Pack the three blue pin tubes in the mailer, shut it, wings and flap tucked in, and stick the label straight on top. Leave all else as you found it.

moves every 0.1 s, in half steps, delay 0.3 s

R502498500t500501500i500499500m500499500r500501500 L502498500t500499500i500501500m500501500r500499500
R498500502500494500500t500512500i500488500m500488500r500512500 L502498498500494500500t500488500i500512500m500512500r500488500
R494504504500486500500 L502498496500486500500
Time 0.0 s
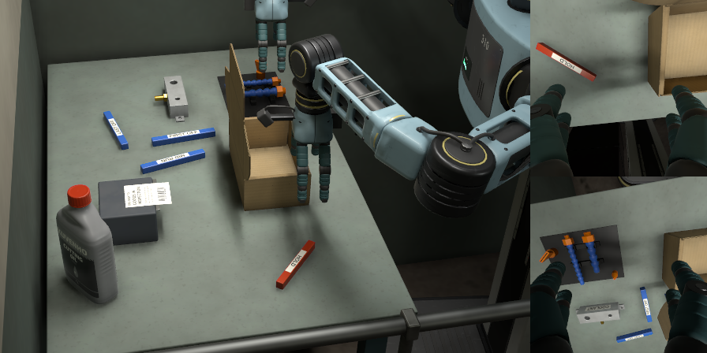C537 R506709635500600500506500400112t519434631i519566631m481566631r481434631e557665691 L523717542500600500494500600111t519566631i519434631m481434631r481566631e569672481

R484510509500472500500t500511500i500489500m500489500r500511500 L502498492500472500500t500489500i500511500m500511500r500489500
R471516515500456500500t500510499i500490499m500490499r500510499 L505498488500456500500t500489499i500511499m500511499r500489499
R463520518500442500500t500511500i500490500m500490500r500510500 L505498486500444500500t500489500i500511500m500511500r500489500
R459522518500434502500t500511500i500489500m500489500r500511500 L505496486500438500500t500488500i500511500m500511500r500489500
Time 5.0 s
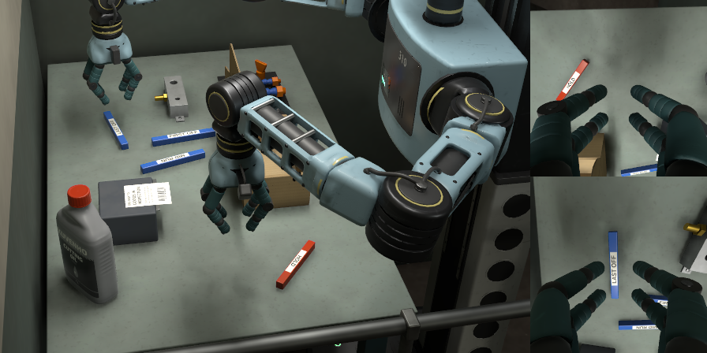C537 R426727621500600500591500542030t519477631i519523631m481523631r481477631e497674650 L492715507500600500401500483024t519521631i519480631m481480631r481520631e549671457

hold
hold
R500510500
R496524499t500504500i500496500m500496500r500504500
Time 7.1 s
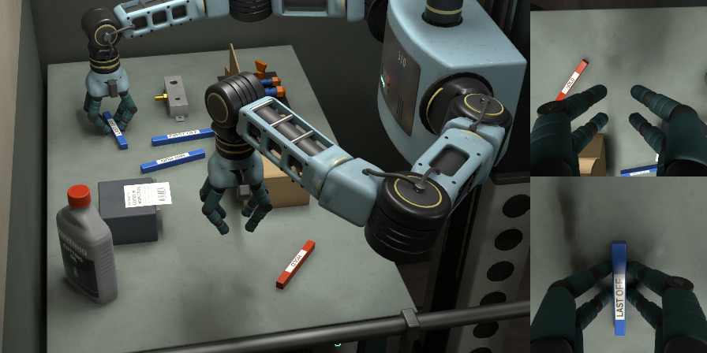C537 R423746620500600500591500542013t519486631i519516631m481516631r481486631e496683645 L492715507500600500401500483024t519521631i519480631m481480631r481520631e549671457

Rt500511495i500483492m500484493r500514493
hold
Rr500514494
Ri500485494
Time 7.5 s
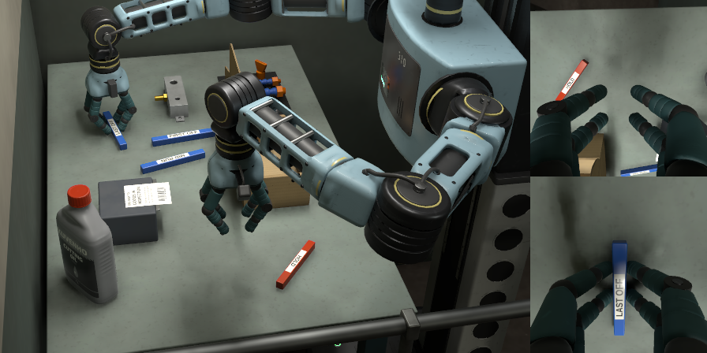C537 R423746620500600500591500542011t519487631i519515632m481514631r481487631e496683645 L492715507500600500401500483024t519521631i519480631m481480631r481520631e549671457

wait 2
R502488500
R504474503
R509448505
R519426511
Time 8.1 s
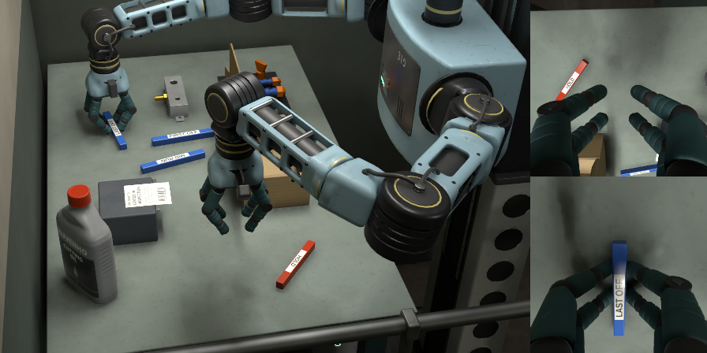C537 R423746620500600500591500542010t519488631i519514631m481514631r481487631e496683645 L492715507500600500401500483024t519521631i519480631m481480631r481520631e549671457

R528412516
R533414521
R529432519
R520454513
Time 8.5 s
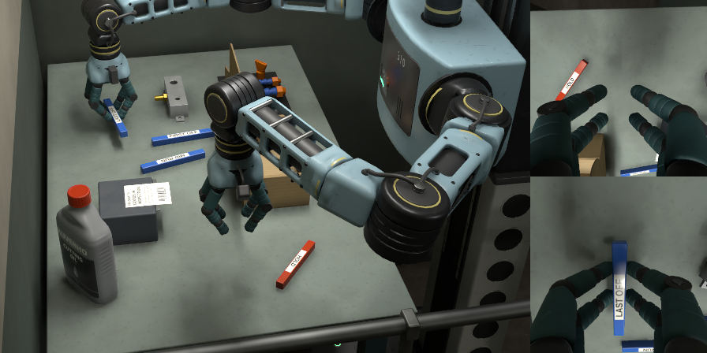C537 R425737622500600500591500542010t519488631i519514631m481514631r481487631e496679649 L492715507500600500401500483024t519521631i519480631m481480631r481520631e549671457

R511474506
hold
hold
R504498501
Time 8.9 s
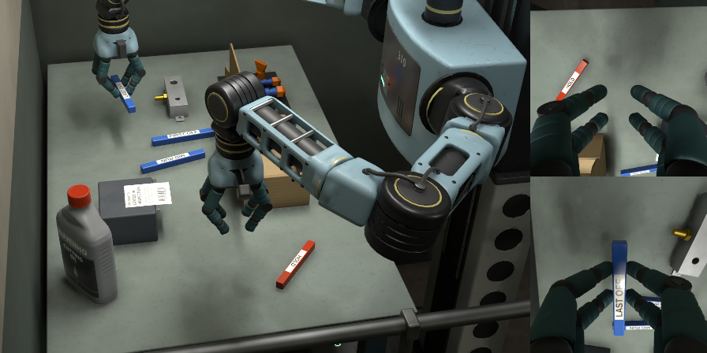C537 R429725625499600500591500542010t519488631i519514631m481514631r481487631e499674657 L492715507500600500401500483024t519521631i519480631m481480631r481520631e549671457

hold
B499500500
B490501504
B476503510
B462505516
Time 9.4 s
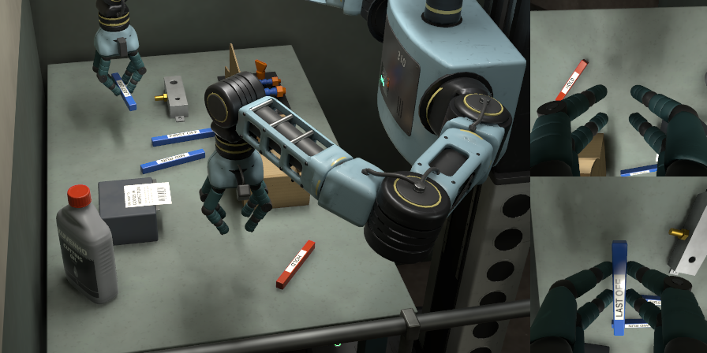C537 R429725625500600500591500542010t519488631i519514631m481514631r481487631e499673657 L492715507500600500401500483024t519521631i519480631m481480631r481520631e549671457

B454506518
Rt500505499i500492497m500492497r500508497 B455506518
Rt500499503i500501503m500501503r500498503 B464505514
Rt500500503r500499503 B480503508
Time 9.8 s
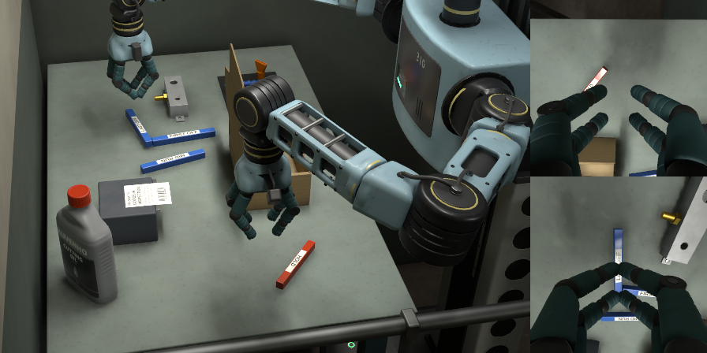C537 R440725620500600500589500545000t519494629i519506628m481506628r481494628e507673656 L506715505500600500402500480024t519521631i519480631m481480631r481520631e562671456

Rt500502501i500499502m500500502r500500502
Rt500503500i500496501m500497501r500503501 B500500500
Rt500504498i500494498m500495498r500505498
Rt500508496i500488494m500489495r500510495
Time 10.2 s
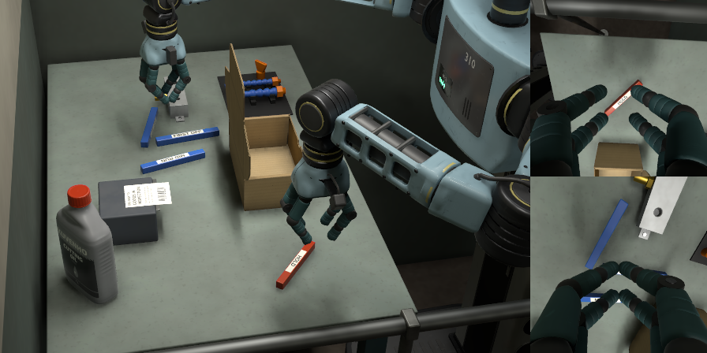C537 R453724615499600500588500548000t519493631i519508631m481508631r481493631e519674651 L524715502499600500403499476024t519521631i519480631m481480631r481520631e582671456

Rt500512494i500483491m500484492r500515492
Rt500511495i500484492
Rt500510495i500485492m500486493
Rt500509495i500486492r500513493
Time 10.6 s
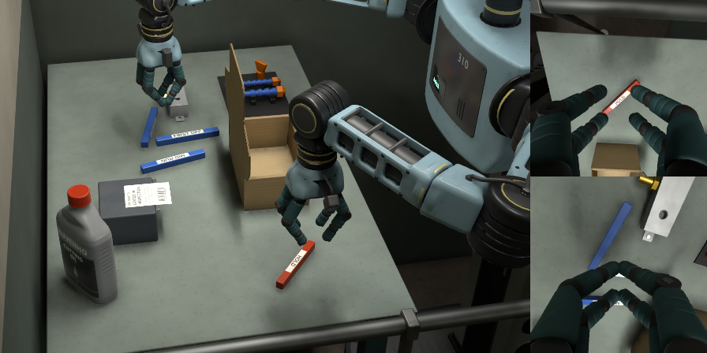C537 R451725615500600500588500548000t519495631i519507632m481506631r481494631e519673652 L522715502500600500403500476024t519521631i519480631m481480631r481520631e583671456

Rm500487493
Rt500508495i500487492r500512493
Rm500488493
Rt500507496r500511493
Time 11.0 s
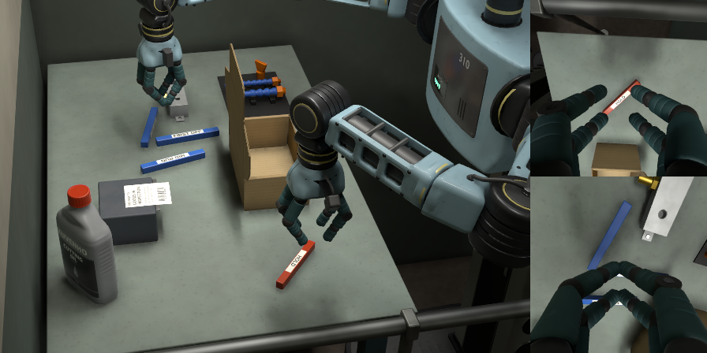C537 R452725615500600500588500548000t519495630i519506631m481506631r481494630e519673652 L522715502500600500403500476024t519521631i519480631m481480631r481520631e583671456

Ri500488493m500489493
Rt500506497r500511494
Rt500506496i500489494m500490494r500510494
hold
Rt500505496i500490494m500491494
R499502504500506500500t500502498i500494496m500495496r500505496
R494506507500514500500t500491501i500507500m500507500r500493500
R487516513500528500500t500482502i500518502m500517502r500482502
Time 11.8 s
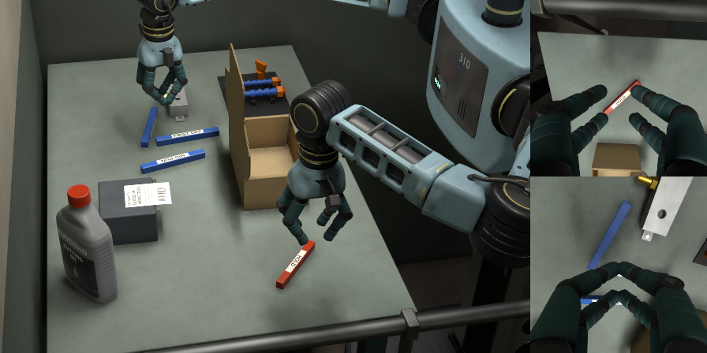C537 R452725615500600500588500548000t519495629i519506630m481506629r481494629e519673652 L522715502500600500403500476024t519521631i519480631m481480631r481520631e583671456

R480524518500544500500t500481502i500520502m500519502r500481502
R474530525500556500500t500487501i500515502m500514502r500486502
R469534528500560502500t500496501i500506501r500494501
R471540526500556502500i500501500m500501500
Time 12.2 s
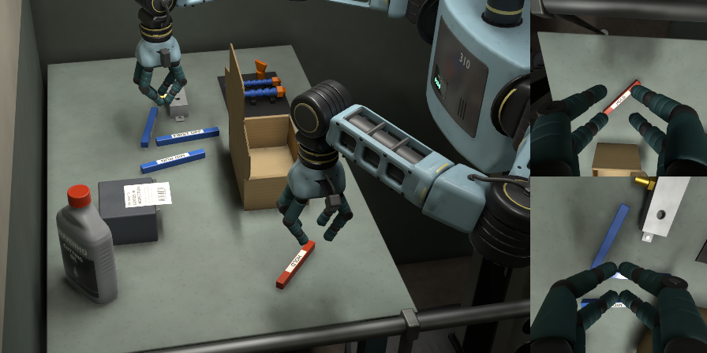C537 R451726616500600500591500541007t519487630i519511629m481511629r481489629e519674651 L522715502500600500403500476024t519521631i519480631m481480631r481520631e583671456

R479550520500544502500t500502500i500499500m500499500r500501500
R489556514502528500500t500502500i500498500
R497556505502514500500r500502500
R502548502t500502500i500498500m500499500
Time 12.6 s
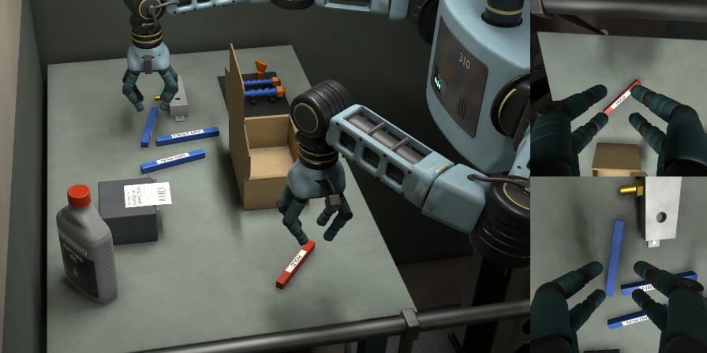C537 R445732620500600500600500506033t519475631i519524631m481524631r481476631e518677646 L522715502500600500403500476024t519521631i519480631m481480631r481520631e583671456

R502540500r500501500
R504524501t500505500i500496500m500496500r500504500
R504512501i500495500
Rt500505500m500496500r500504500
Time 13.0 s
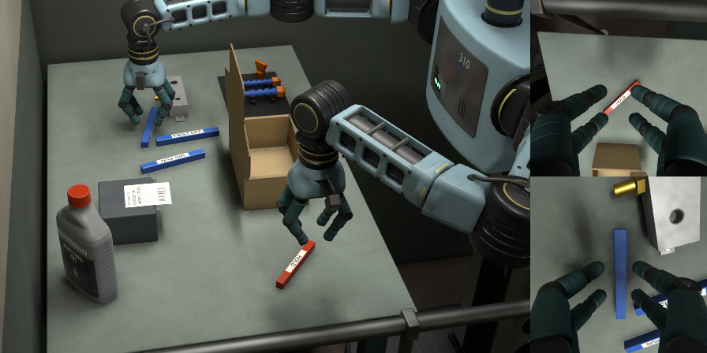C537 R443742622501600500600499493029t519477631i519523631m481523631r481478631e517682642 L522715502500600500403500476024t519521631i519480631m481480631r481520631e583671456

Rt500505500i500495500m500496500r500504500
Rt500505500i500495500m500496500r500504500
Rt500505500i500495500m500496500r500504500
Rt500505500i500494500m500496500r500504500
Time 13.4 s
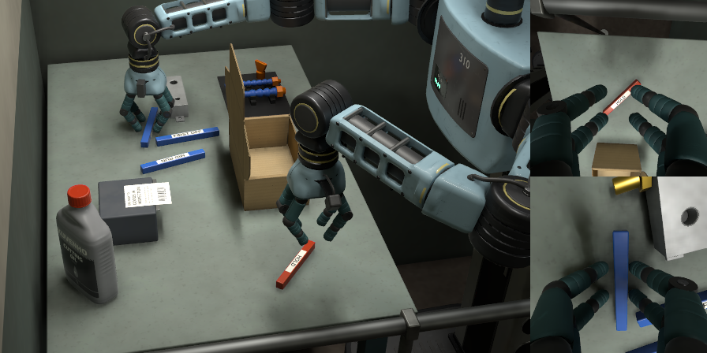C537 R443746622500600500600500493021t519482631i519519631m481520631r481481631e517683641 L522715502500600500403500476024t519521631i519480631m481480631r481520631e583671456

Rt500500499i500499499m500495500r500504500
Rt500500499i500500499m500501500r500504500
Rt500503499i500497499m500499500r500501500
Rt500507498i500491497m500494498r500505498
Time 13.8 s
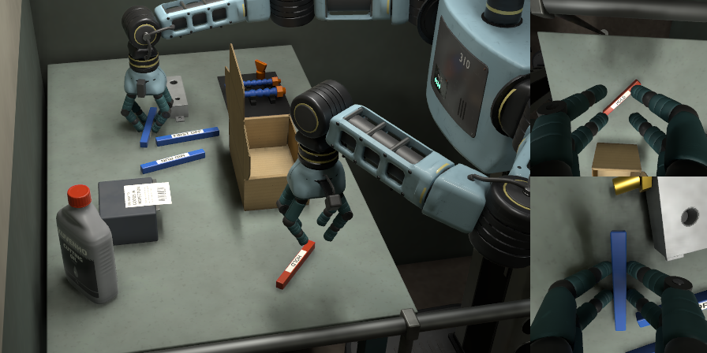C537 R443746622500600500600500494012t519487632i519515632m481516631r481485631e517683641 L522715502500600500403500476024t519521631i519480631m481480631r481520631e583671456

Rt500510497i500485495m500487495r500510496
Rt500511496i500482493m500484493r500513494
Rr500513494
Rm500486494
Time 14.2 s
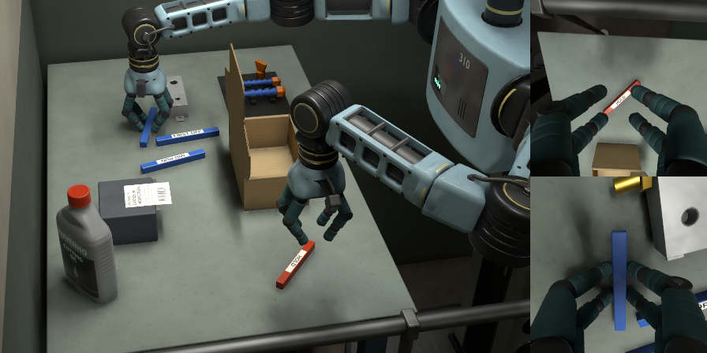C537 R443746622500600500600500494011t519487631i519515631m481515631r481487631e517683641 L522715502500600500403500476024t519521631i519480631m481480631r481520631e583671456

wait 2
R504482501
R507464504500500502500
R521440517499498506500
R541424538498498508500
R559418557497496512500
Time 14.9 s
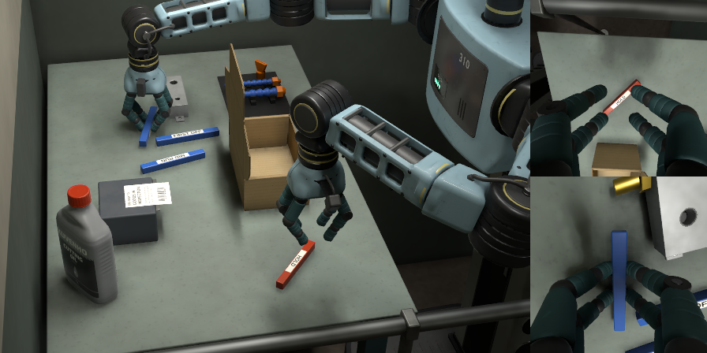C537 R443744622500600501600500494010t519488631i519514631m481514631r481488630e517683641 L522715502500600500403500476024t519521631i519480631m481480631r481520631e583671456

R573422568499494514500
R583426568499492514500
R588428565498492516500
R594428556498492516500
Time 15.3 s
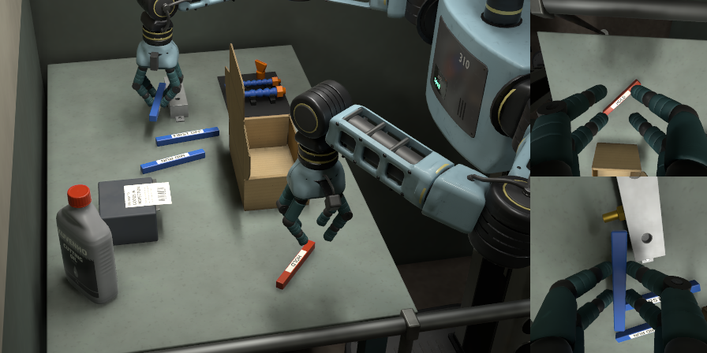C537 R450732629494600500600506495010t519488631i519514631m481514631r481488630e521677658 L522715502500600500403500476024t519521631i519480631m481480631r481520631e583671456

R600430547498492518500
R606436530500492518500
R610440511499492520500
R611452482499490522500
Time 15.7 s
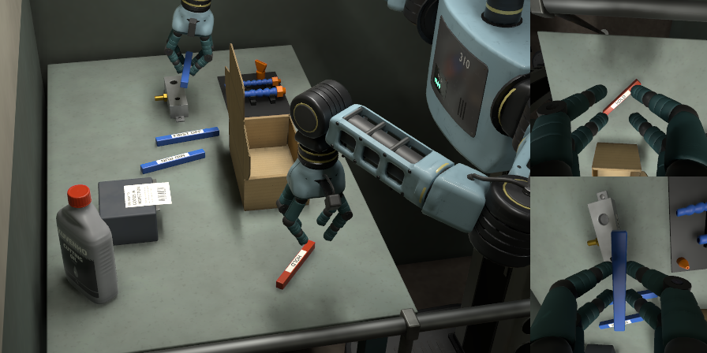C537 R465719640483598499598517500010t519488631i519514631m481514631r481488630e536674680 L522715502500600500403500476024t519521631i519480631m481480631r481520631e583671456

R607466455497490522500
R593486425498490520500
R575502404498492518500
R558516390499492514500
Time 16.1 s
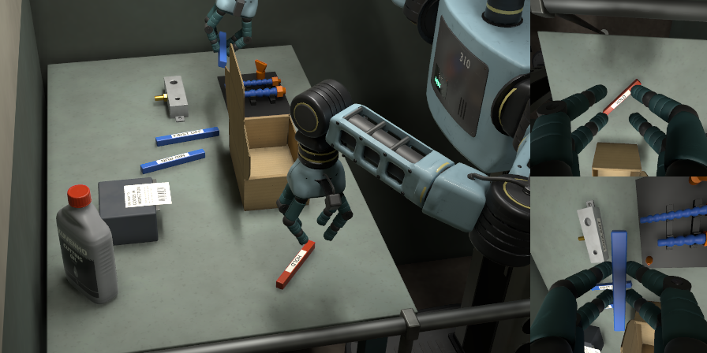C537 R484709641469595497595532505010t519488631i519514631m481514631r481488630e553675693 L522715502500600500403500476024t519521631i519480631m481480631r481520631e583671456

R543524383499492514500e438486465
R531530380497494512500
R523532380497494512500
R515536380498494510500
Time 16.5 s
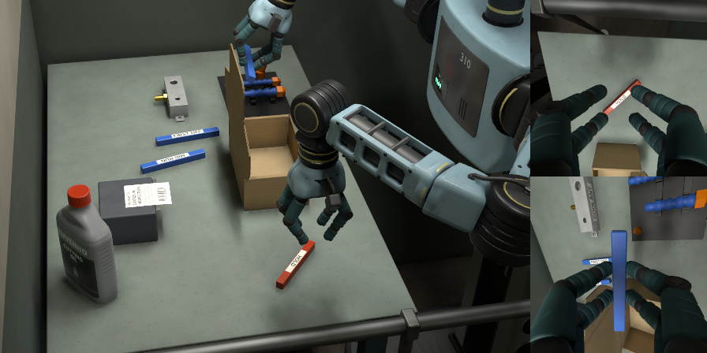C537 R496710624458591495590542510010t519488631i519514631m481514631r481488630e555675694 L522715502500600500403500476024t519521631i519480631m481480631r481520631e583671456

R511540381498494508500
R506540382498496508500
R503540390498496508500e425502399
R504532413
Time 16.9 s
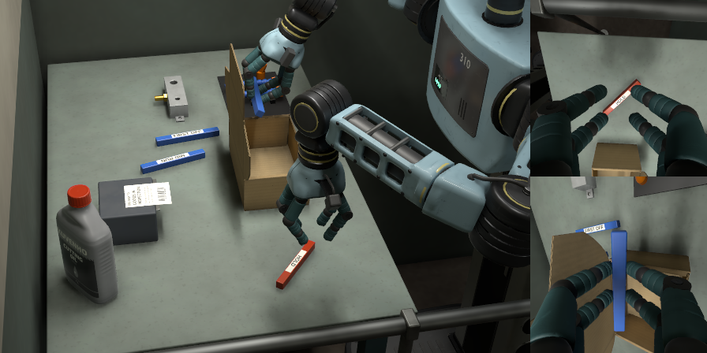C537 R499716602452587493586549513010t519488631i519514631m481514631r481488630e539672683 L522715502500600500403500476024t519521631i519480631m481480631r481520631e583671456

R504520439497498505500
R503510468
hold
hold
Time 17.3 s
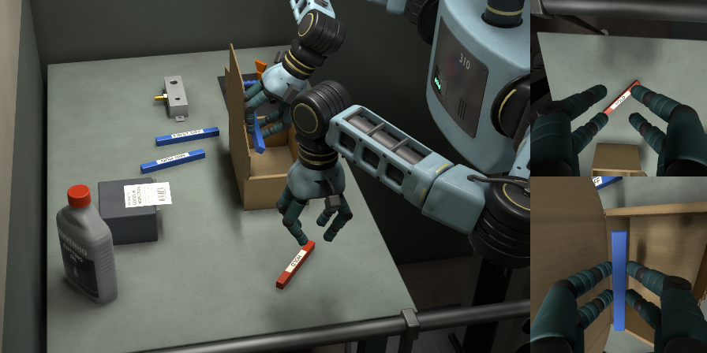C537 R500723584449585492584552514010t519488631i519514631m481514631r481488630e525673666 L522715502500600500403500476024t519521631i519480631m481480631r481520631e583671456

hold
hold
R502510500
R500526502
R500552502
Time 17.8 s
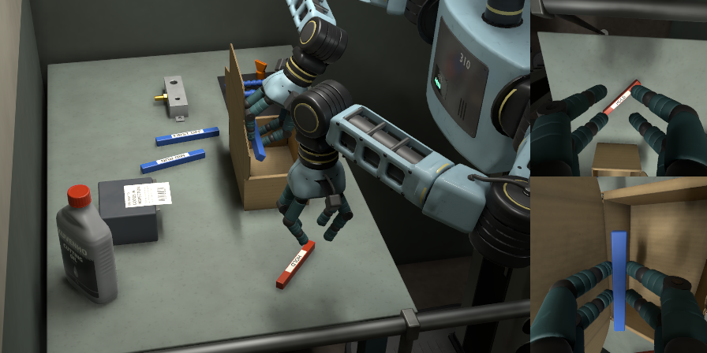C537 R500724581448585491584553514010t519488631i519514631m481514631r481488630e523673662 L522715502500600500403500476024t519521631i519480631m481480631r481520631e583671456

R497570503
R499576504500498500500
R499568504
R502552502
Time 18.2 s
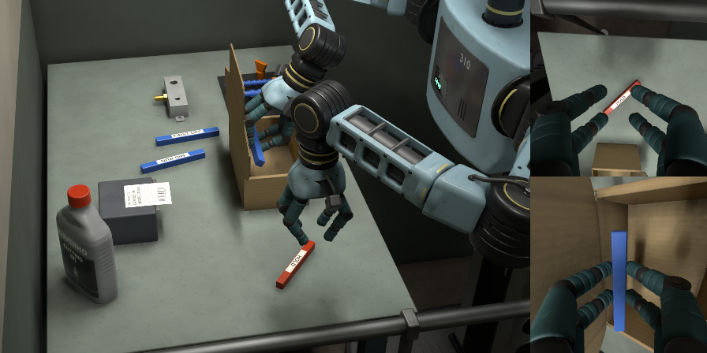C537 R499728581448585491584553514010t519488631i519514631m481514631r481488630e523676662 L522715502500600500403500476024t519521631i519480631m481480631r481520631e583671456

R502534500t500508498i500488496m500489496r500510496
Rt500503499i500496499m500496499r500503499
R502502500t500499500i500501500m500501500r500499500
Rt500497500i500503500m500503500r500497500
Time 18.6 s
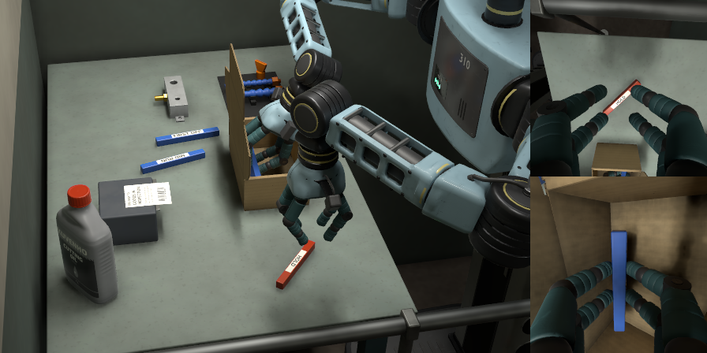C537 R498741582448585491584553514010t519488631i519514631m481514631r481488630e523682662 L522715502500600500403500476024t519521631i519480631m481480631r481520631e583671456

Rt500496500i500503500m500503500r500496500
hold
Rt500497499i500501499m500500499r500499500
Rr500499500
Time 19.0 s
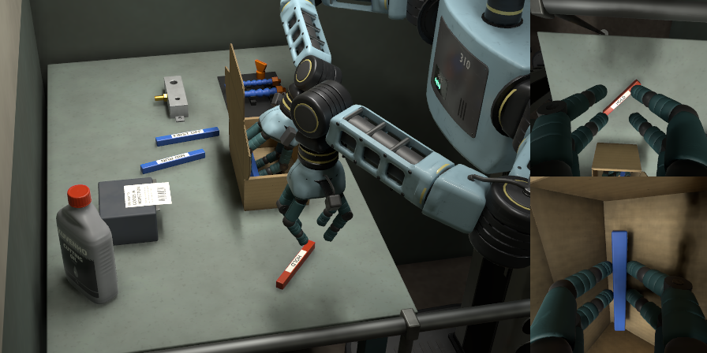C537 R499743582448585491583553515013t519487631i519516632m481516631r481486631e523683662 L522715502500600500403500476024t519521631i519480631m481480631r481520631e583671456

R502496502t500499500m500499500
R503482503m500500501e500488500
R508460502r500499500e500474502
R512426503m500501500
R516402510500504498500t500494500i500505500m500506500r500494500
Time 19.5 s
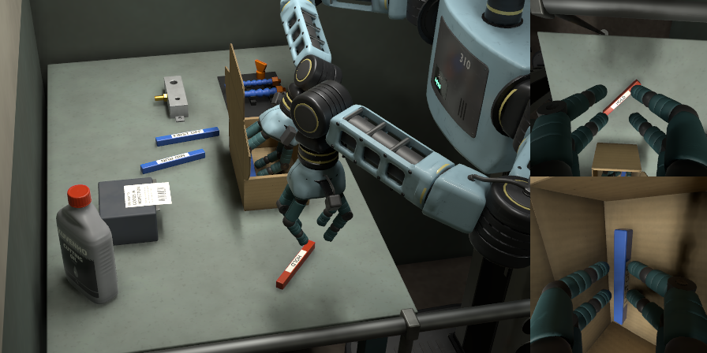C537 R499743582448585491583553514019t519483631i519518631m481517630r481483631e523683662 L522715502500600500403500476024t519521631i519480631m481480631r481520631e583671456

R513400540497516495500
R507416576494528488500t500495500
R500438607491540484500
R494454624490546481500
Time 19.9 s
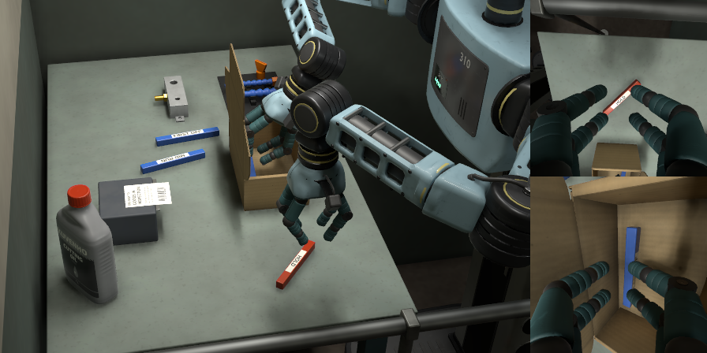C537 R500732582448585491584553514021t519482631i519519631m481518631r481482631e523677663 L522715502500600500403500476024t519521631i519480631m481480631r481520631e583671456

R487468630490552481500
R480476633490554479500
R468486630488558479500
R457494628489560477500
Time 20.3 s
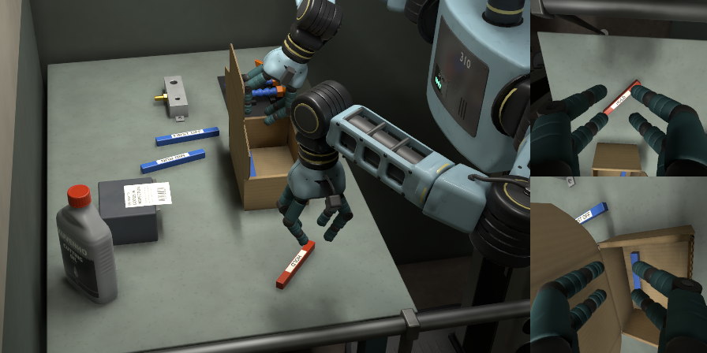C537 R501719599454589497589546493030t519477631i519523631m481523631r481477631e532673676 L522715502500600500403500476024t519521631i519480631m481480631r481520631e583671456

R441508616489562477500
R426522600487562476500
R409542565487562476500e474500480
R399554528489562477500
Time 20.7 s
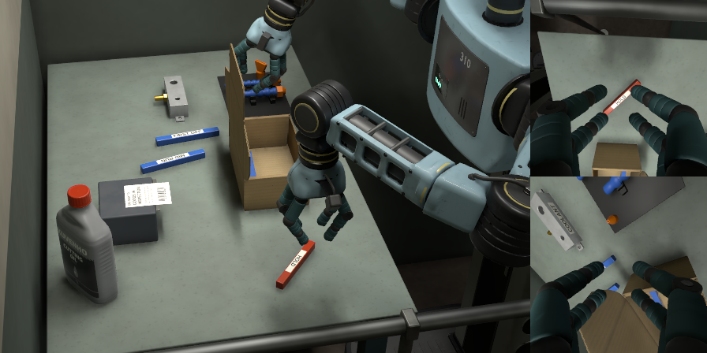C537 R496716622466594504585532459030t519477631i519523631m481523631r481477631e546675689 L522715502500600500403500476024t519521631i519480631m481480631r481520631e583671456

R400558479490558479500
R413558441490554481500
R435548407491548486500
R457534394491544488500
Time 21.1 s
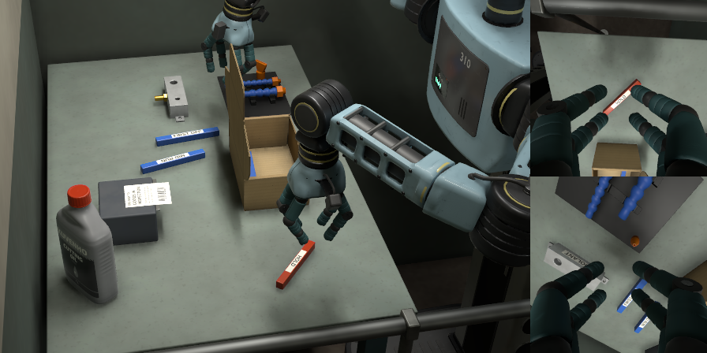C537 R481723635484599505568515428030t519477631i519523631m481523631r481477631e543675686 L522715502500600500403500476024t519521631i519480631m481480631r481520631e583671456

R474520406494534490500
R487512429495524493500
R497506460497514497500
hold
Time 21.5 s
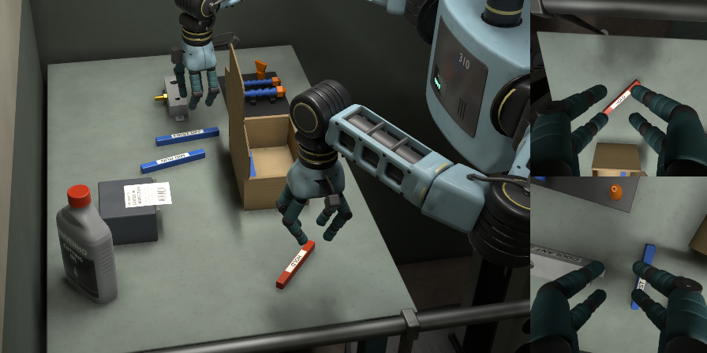C537 R467731621497600502543504410030t519477631i519523631m481523631r481477631e528677670 L522715502500600500403500476024t519521631i519480631m481480631r481520631e583671456

hold
hold
hold
R492504500
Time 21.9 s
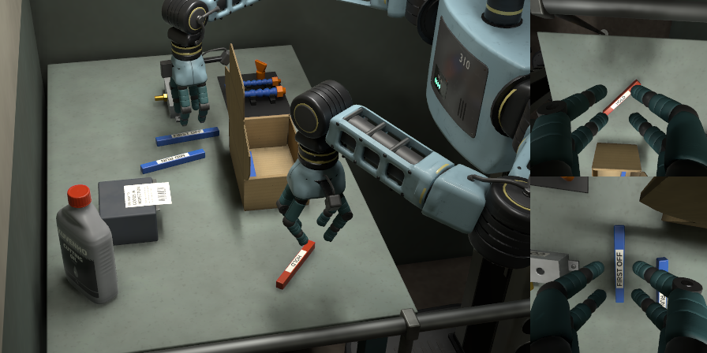C537 R466733612500600500533500405030t519477631i519523631m481523631r481477631e523678663 L522715502500600500403500476024t519521631i519480631m481480631r481520631e583671456

R484512500t500501500m500499500
R476528497t500504499i500494499m500494498r500505499
R477542493t500503500i500497500m500497500r500503500
R484546490t500504499i500494499m500494499r500505499
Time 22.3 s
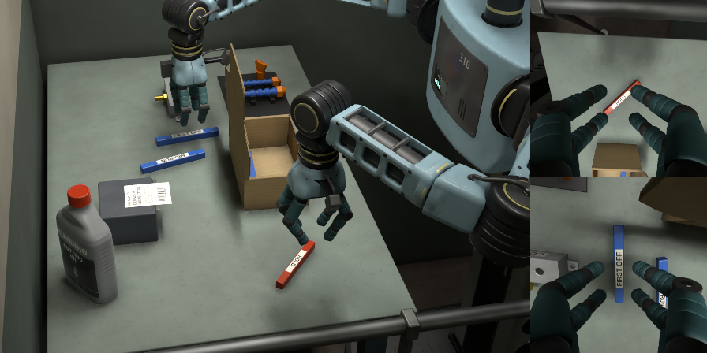C537 R465733612500600500532500405030t519477631i519523631m481523631r481477631e523678662 L522715502500600500403500476024t519521631i519480631m481480631r481520631e583671456

R494544492t500499500i500501500m500501500r500499500
R499534496t500499500i500501500m500501500r500500501
R502526498t500499501r500499501
R502516500
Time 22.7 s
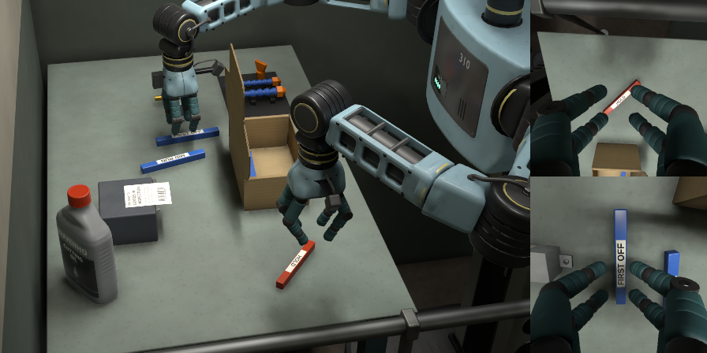C537 R461740611501600500533500405023t519480631i519519631m481519631r481480630e521680658 L522715502500600500403500476024t519521631i519480631m481480631r481520631e583671456

Rt500501500
hold
Rt500506500i500496501m500496501r500505500
hold
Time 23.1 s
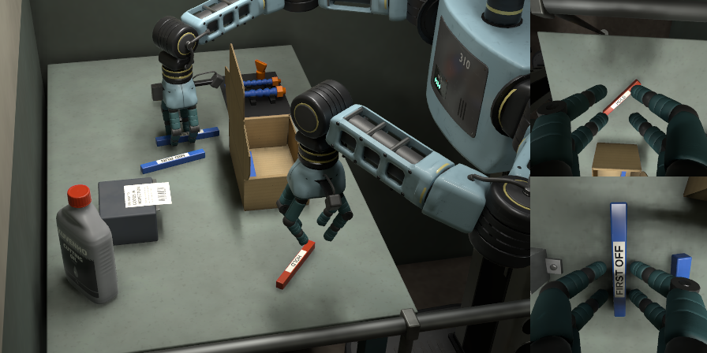C537 R461745610500600500533500405025t519479631i519520631m481520631r481480631e521683657 L522715502500600500403500476024t519521631i519480631m481480631r481520631e583671456

Rt500505500m500496500r500505500
Rt500506500i500495500m500494500r500505500
Rt500506500i500494500m500494500r500505500
Rt500506500i500494500r500505500
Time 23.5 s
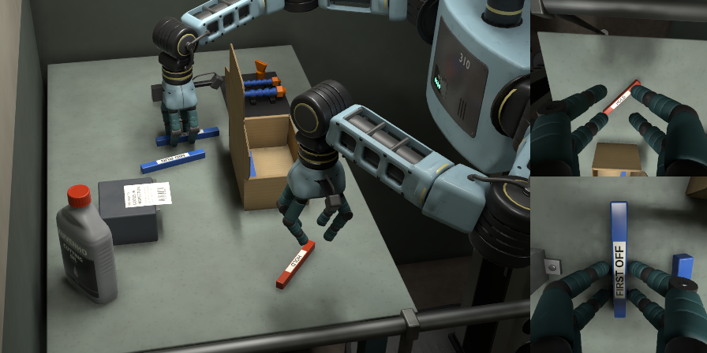C537 R460746610500600500533500405018t519484631i519518631m481518631r481483631e521683657 L522715502500600500403500476024t519521631i519480631m481480631r481520631e583671456

Rt500503499i500496499m500497499r500503499
Rt500506497i500490496m500492496r500508496
Rt500509495i500485493m500486493r500514494
Rt500511495i500483492m500484493r500515493
